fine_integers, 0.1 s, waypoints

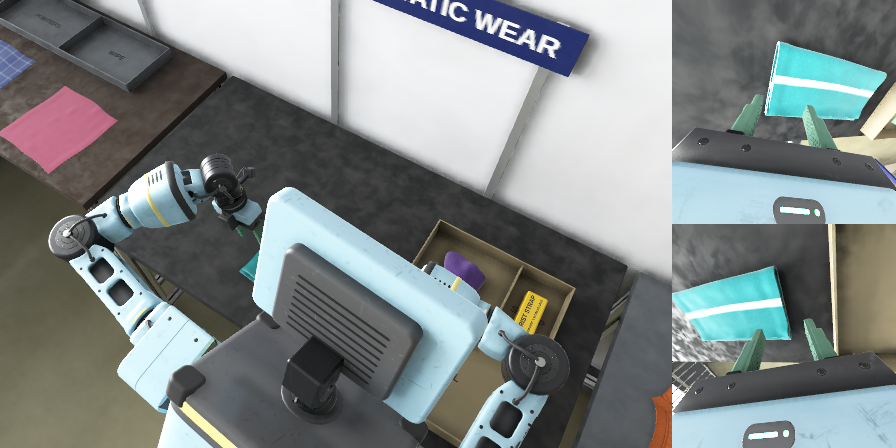R 395 104 97, -1 27 -96, 4 -96 -27, 55. L 390 393 100, 2 -27 -96, 4 -96 27, 56. Base. Camera 2 -144 1184, 42 31 -85, 60 -80 0
39538,10421,9733,-28709,-535,142,5509,39023,39319,9957,28666,625,265,5613,0,0,0

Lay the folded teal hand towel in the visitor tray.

39403,10746,9824,-28825,-610,116,5509,38860,39746,9928,28830,635,222,5613,-31,-47,-6
